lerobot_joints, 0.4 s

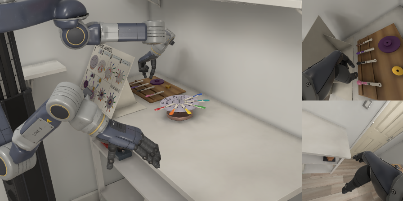R joints 2 42 -9 87 31 -92 -19, 568 -68 1009, 1 13 -99, 77 63 9, 96, tips 15 -12 123, 21 106 124, 4 106 125, -13 107 122, -28 104 102. L joints 55 83 105 56 49 74 -99, 38 679 906, 3 -15 -99, 100 8 2, 7, tips 15 -31 125, 15 -62 125, 6 -44 74, -10 -40 66, -22 -39 59. Torso joints 616. Base. Camera 1067 -600 1496, -57 71 -41, 80 60 -7
{"right_j1.pos": 2.1, "right_j2.pos": 42.5, "right_j3.pos": -9.4, "right_j4.pos": 86.9, "right_j5.pos": 31.3, "right_j6.pos": -92.0, "right_j7.pos": -19.4, "right_grip.pos": 100, "right_thumb_x.pos": 14.9, "right_thumb_y.pos": -12.0, "right_thumb_z.pos": 123.1, "right_index_x.pos": 21.1, "right_index_y.pos": 105.6, "right_index_z.pos": 124.2, "right_middle_x.pos": 3.9, "right_middle_y.pos": 106.3, "right_middle_z.pos": 125.3, "right_ring_x.pos": -12.6, "right_ring_y.pos": 106.7, "right_ring_z.pos": 121.6, "right_little_x.pos": -28.1, "right_little_y.pos": 104.4, "right_little_z.pos": 102.2, "left_j1.pos": 54.8, "left_j2.pos": 82.6, "left_j3.pos": 105.0, "left_j4.pos": 56.1, "left_j5.pos": 49.5, "left_j6.pos": 73.7, "left_j7.pos": -98.7, "left_grip.pos": 7, "left_thumb_x.pos": 15.4, "left_thumb_y.pos": -31.2, "left_thumb_z.pos": 124.5, "left_index_x.pos": 15.4, "left_index_y.pos": -62.2, "left_index_z.pos": 125.1, "left_middle_x.pos": 6.3, "left_middle_y.pos": -43.8, "left_middle_z.pos": 74.3, "left_ring_x.pos": -9.6, "left_ring_y.pos": -40.0, "left_ring_z.pos": 65.8, "left_little_x.pos": -21.5, "left_little_y.pos": -38.9, "left_little_z.pos": 59.5, "t1.pos": 615.7, "forward.pos": 0.0, "left.pos": 0.0, "turn_left.pos": 0.0}

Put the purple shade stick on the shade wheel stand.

{"right_j1.pos": 2.1, "right_j2.pos": 42.5, "right_j3.pos": -9.4, "right_j4.pos": 86.8, "right_j5.pos": 31.3, "right_j6.pos": -91.9, "right_j7.pos": -19.4, "right_grip.pos": 100, "right_thumb_x.pos": 14.9, "right_thumb_y.pos": -12.0, "right_thumb_z.pos": 123.1, "right_index_x.pos": 21.1, "right_index_y.pos": 105.6, "right_index_z.pos": 124.2, "right_middle_x.pos": 3.9, "right_middle_y.pos": 106.3, "right_middle_z.pos": 125.3, "right_ring_x.pos": -12.6, "right_ring_y.pos": 106.7, "right_ring_z.pos": 121.6, "right_little_x.pos": -28.2, "right_little_y.pos": 104.3, "right_little_z.pos": 102.2, "left_j1.pos": 59.8, "left_j2.pos": 80.2, "left_j3.pos": 106.8, "left_j4.pos": 59.3, "left_j5.pos": 50.7, "left_j6.pos": 56.1, "left_j7.pos": -117.4, "left_grip.pos": 7, "left_thumb_x.pos": 15.6, "left_thumb_y.pos": -31.5, "left_thumb_z.pos": 124.5, "left_index_x.pos": 15.2, "left_index_y.pos": -62.2, "left_index_z.pos": 125.1, "left_middle_x.pos": 6.2, "left_middle_y.pos": -43.1, "left_middle_z.pos": 73.6, "left_ring_x.pos": -9.6, "left_ring_y.pos": -40.0, "left_ring_z.pos": 65.6, "left_little_x.pos": -21.4, "left_little_y.pos": -38.9, "left_little_z.pos": 59.5, "t1.pos": 615.7, "forward.pos": 0.0, "left.pos": 0.0, "turn_left.pos": 0.0}
